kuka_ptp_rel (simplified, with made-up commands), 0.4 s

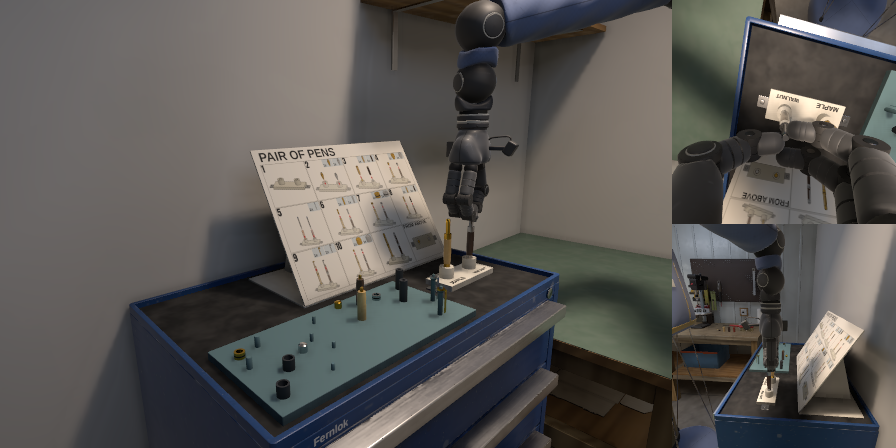R joints 117 62 -124 119 -76 6 54, 634 -423 117, 0 0 -100, -1 100 0, 0, tips 0 -11 159, 15 12 161, -15 2 157. Torso joints 820. Base. Camera 304 400 312, 62 -75 -23, -77 -63 -2

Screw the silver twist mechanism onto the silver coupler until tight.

PTP_REL {A1 -1.74, A2 1.17, A3 2.48, A4 -0.12, A5 -1.40, A6 -0.40, A7 40.72}
